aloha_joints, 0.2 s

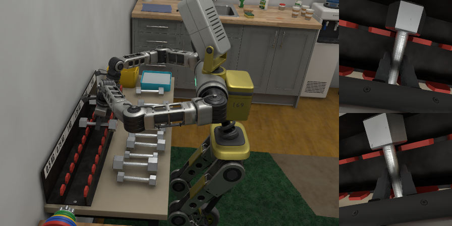R joints 76 43 -77 90 78 -76 48, 541 -176 70, 24 20 -95, 0 -98 -21, 19. L joints 84 16 -88 79 72 -83 64, 540 34 70, 24 0 -97, -1 -100 0, 19. Torso joints 372. Base. Camera 223 1333 942, 0 -86 -52, -100 -3 5
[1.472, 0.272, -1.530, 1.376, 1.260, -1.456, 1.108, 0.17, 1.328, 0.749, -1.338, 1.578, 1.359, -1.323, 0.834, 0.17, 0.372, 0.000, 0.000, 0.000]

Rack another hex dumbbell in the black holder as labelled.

[1.450, 0.274, -1.543, 1.382, 1.239, -1.433, 1.118, 0.08, 1.310, 0.754, -1.354, 1.585, 1.343, -1.291, 0.839, 0.00, 0.373, 0.000, 0.000, 0.000]
